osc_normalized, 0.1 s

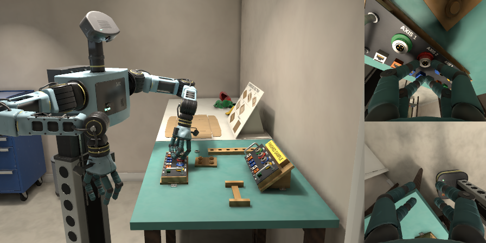R 364 -390 111, 0 0 -100, -99 11 0, 38, tips 18 -27 131, 19 27 131, -19 26 131, -19 -26 131. L 366 100 60, -13 -29 -95, 90 -43 1, 19, tips 19 17 130, 19 -18 130, -19 -7 132, -19 5 132. Base. Camera 951 -1045 561, -42 87 -26, 90 43 -3

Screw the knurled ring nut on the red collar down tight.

[0.000, 0.000, 0.000, 0.000, 0.000, 0.000, 0.32, 0.000, 0.000, 0.000, 0.000, 0.000, 0.000, 0.000, 0.000, 0.000, 0.000, 0.000, 0.000, -0.009, 0.014, 0.000, 0.001, -0.007, -0.305, 0.93, 0.000, 0.000, 0.000, 0.000, 0.000, 0.000, 0.000, 0.000, 0.000, 0.000, 0.000, 0.000, 0.000, 0.000, 0.000]
